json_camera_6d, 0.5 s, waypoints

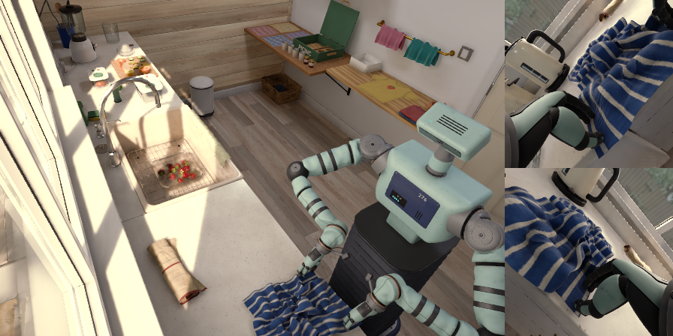R 214 400 1276, -6 74 67, -86 30 -41, 25, tips 13 20 104, 18 58 105, 3 58 105. L 341 531 1143, -6 74 67, 86 -30 41, 26, tips 13 -20 104, 18 -58 105, 3 -58 105. Base. Camera 2063, 6 -74 -67
{"right": {"position": [0.214, 0.400, 1.276], "rotation": [0.507, 0.598, -0.620, -0.859, 0.300, -0.414], "gripper": 0.025, "thumb": [0.013, 0.020, 0.104], "index": [0.018, 0.058, 0.105], "middle": [0.003, 0.058, 0.105]}, "left": {"position": [0.341, 0.531, 1.143], "rotation": [-0.503, -0.602, 0.620, 0.862, -0.302, 0.407], "gripper": 0.026, "thumb": [0.013, -0.020, 0.104], "index": [0.018, -0.058, 0.105], "middle": [0.003, -0.058, 0.105]}, "base": [0.000, 0.000, 0.000]}

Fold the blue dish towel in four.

{"right": {"position": [0.214, 0.401, 1.277], "rotation": [0.507, 0.598, -0.620, -0.860, 0.301, -0.412], "gripper": 0.010, "thumb": [0.013, 0.027, 0.104], "index": [0.018, 0.048, 0.105], "middle": [0.003, 0.048, 0.105]}, "left": {"position": [0.341, 0.533, 1.144], "rotation": [-0.504, -0.601, 0.620, 0.862, -0.304, 0.405], "gripper": 0.002, "thumb": [0.013, -0.027, 0.105], "index": [0.018, -0.050, 0.105], "middle": [0.003, -0.050, 0.105]}, "base": [0.000, 0.000, 0.000]}
